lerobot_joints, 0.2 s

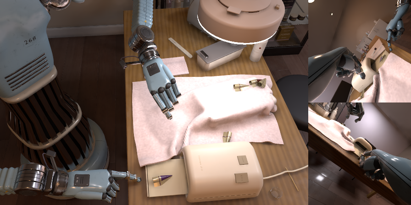R joints 28 46 -32 107 51 -35 -3, 557 -65 5, 15 14 -98, 70 68 21, 0, tips 34 119 86, 32 166 127, 6 62 69, -9 58 63, -21 58 56. L joints 27 82 -33 128 13 -27 47, 557 189 144, 46 6 -89, -72 60 -34, 12, tips 17 -64 127, 17 -114 127, 7 -70 82, -9 -63 72, -20 -60 62. Torso joints 295. Camera 831 -202 813, -39 46 -80, 76 64 0
{"right_j1.pos": 28.3, "right_j2.pos": 46.1, "right_j3.pos": -32.1, "right_j4.pos": 107.0, "right_j5.pos": 50.8, "right_j6.pos": -34.7, "right_j7.pos": -2.7, "right_grip.pos": 0, "right_thumb_x.pos": 34.3, "right_thumb_y.pos": 119.3, "right_thumb_z.pos": 85.6, "right_index_x.pos": 31.7, "right_index_y.pos": 166.4, "right_index_z.pos": 126.8, "right_middle_x.pos": 6.0, "right_middle_y.pos": 62.4, "right_middle_z.pos": 68.9, "right_ring_x.pos": -9.2, "right_ring_y.pos": 58.2, "right_ring_z.pos": 62.9, "right_little_x.pos": -21.1, "right_little_y.pos": 58.0, "right_little_z.pos": 56.5, "left_j1.pos": 27.4, "left_j2.pos": 81.6, "left_j3.pos": -32.9, "left_j4.pos": 127.9, "left_j5.pos": 13.0, "left_j6.pos": -26.7, "left_j7.pos": 46.9, "left_grip.pos": 11, "left_thumb_x.pos": 17.0, "left_thumb_y.pos": -63.6, "left_thumb_z.pos": 126.9, "left_index_x.pos": 16.5, "left_index_y.pos": -114.3, "left_index_z.pos": 127.3, "left_middle_x.pos": 6.8, "left_middle_y.pos": -70.1, "left_middle_z.pos": 81.8, "left_ring_x.pos": -9.2, "left_ring_y.pos": -62.9, "left_ring_z.pos": 71.8, "left_little_x.pos": -20.4, "left_little_y.pos": -60.4, "left_little_z.pos": 62.5, "t1.pos": 295.3}

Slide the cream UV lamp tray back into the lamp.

{"right_j1.pos": 30.2, "right_j2.pos": 44.3, "right_j3.pos": -32.7, "right_j4.pos": 105.2, "right_j5.pos": 50.2, "right_j6.pos": -35.3, "right_j7.pos": -2.6, "right_grip.pos": 0, "right_thumb_x.pos": 34.8, "right_thumb_y.pos": 119.9, "right_thumb_z.pos": 84.9, "right_index_x.pos": 31.6, "right_index_y.pos": 166.1, "right_index_z.pos": 127.4, "right_middle_x.pos": 6.1, "right_middle_y.pos": 62.9, "right_middle_z.pos": 68.8, "right_ring_x.pos": -9.6, "right_ring_y.pos": 58.7, "right_ring_z.pos": 62.4, "right_little_x.pos": -20.4, "right_little_y.pos": 58.0, "right_little_z.pos": 56.6, "left_j1.pos": 27.3, "left_j2.pos": 81.6, "left_j3.pos": -32.9, "left_j4.pos": 127.9, "left_j5.pos": 13.0, "left_j6.pos": -26.7, "left_j7.pos": 46.9, "left_grip.pos": 10, "left_thumb_x.pos": 16.1, "left_thumb_y.pos": -64.0, "left_thumb_z.pos": 126.5, "left_index_x.pos": 16.6, "left_index_y.pos": -114.3, "left_index_z.pos": 127.4, "left_middle_x.pos": 7.0, "left_middle_y.pos": -68.8, "left_middle_z.pos": 81.7, "left_ring_x.pos": -9.3, "left_ring_y.pos": -62.9, "left_ring_z.pos": 71.7, "left_little_x.pos": -19.7, "left_little_y.pos": -60.5, "left_little_z.pos": 62.7, "t1.pos": 295.3}
